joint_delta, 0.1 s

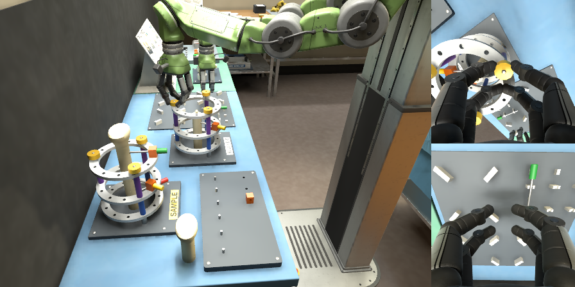R joints 19 -20 75 35 35 -110 -76, 470 -332 75, 0 -1 -100, -3 100 -1, 24, tips 18 -20 147, 18 20 146, -18 21 146, -18 -20 146. L joints -23 23 41 40 46 -129 -143, 581 -12 170, 1 1 -100, 84 -54 0, 17, tips 20 17 146, 18 -16 146, -18 -5 142, -18 5 142. Torso joints 816. Base. Camera 524 856 564, -6 -84 -54, -100 8 0

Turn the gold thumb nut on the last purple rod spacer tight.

R501499500501500500499501t500500500i500500500m500500500r500500500 L496496506502504496503490t500501500i500500501m500500501r500500501 B500500500
